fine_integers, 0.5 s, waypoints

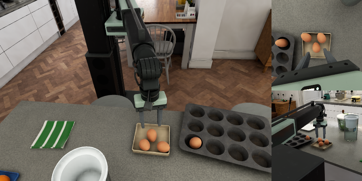R 301 -837 1013, 1 -3 -100, -97 -26 -1, 55. Camera 347 -1276 1571, -16 74 -65, 99 16 -7
30102,-83676,101339,24801,-19016,473,5496

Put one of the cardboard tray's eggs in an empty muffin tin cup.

30064,-83763,95109,24805,-19010,478,5496
